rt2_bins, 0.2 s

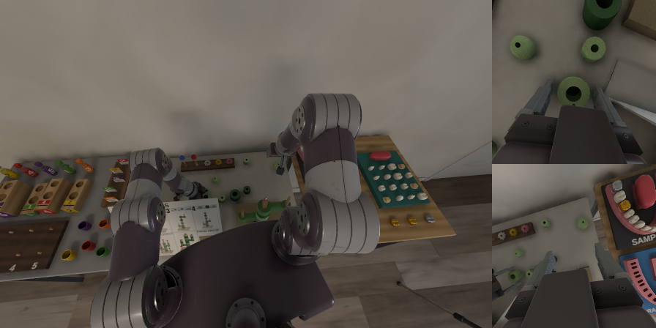R 411 -324 288, 40 -16 -90, -35 -94 1, 78. L 444 42 28, -2 -38 -93, -99 10 -1, 78. Base. Head -20 57. Camera 9 -25 945, 51 -19 -84, -34 -94 0

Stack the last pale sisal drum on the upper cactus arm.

0 128 128 128 128 128 128 43 128 128 126 128 128 128 44 128 128 128 128 128
